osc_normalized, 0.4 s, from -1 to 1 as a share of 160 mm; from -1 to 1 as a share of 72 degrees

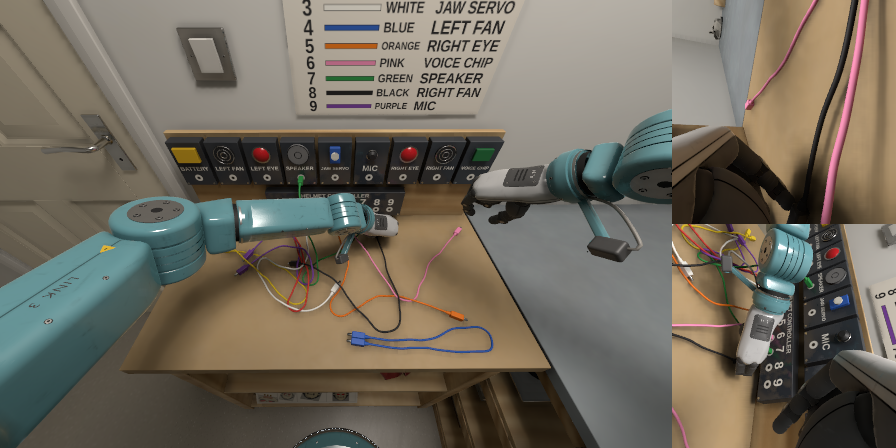R 490 -271 196, 34 -24 -91, 57 82 0, 12, tips 15 28 124, 16 66 125, 6 43 74. L 612 -111 14, 59 3 -81, -5 100 0, 11, tips 15 -28 124, 15 -65 125, 6 -43 75. Base. Head 0 46. Camera 177 0 494, 70 0 -72, 0 -100 0

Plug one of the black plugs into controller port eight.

[0.000, 0.000, 0.000, 0.000, 0.000, 0.000, 0.76, 0.000, 0.000, 0.000, 0.000, 0.000, 0.000, 0.000, 0.000, 0.000, 0.000, -0.001, -0.002, 0.000, 0.000, 0.000, 0.92, 0.005, -0.031, 0.000, 0.001, 0.024, -0.001, 0.000, 0.000, 0.000, 0.000, 0.000, 0.000, 0.000, 0.000]
